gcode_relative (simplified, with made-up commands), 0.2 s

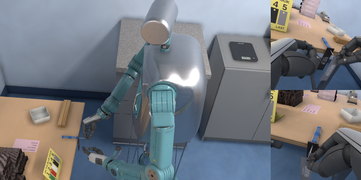R 378 -1 753, 5 54 -84, 100 -10 0, 0, tips 15 42 123, 17 53 125, 7 45 62. L 325 81 751, 14 -87 -47, -99 -16 -1, 0, tips 33 -78 95, 29 -110 121, 5 -40 64. Base. Camera 173 1179 2210, -2 -74 -68, -100 -5 7

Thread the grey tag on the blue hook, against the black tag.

T1 G91 G1 X0.7 Y0.1 Z-0.5
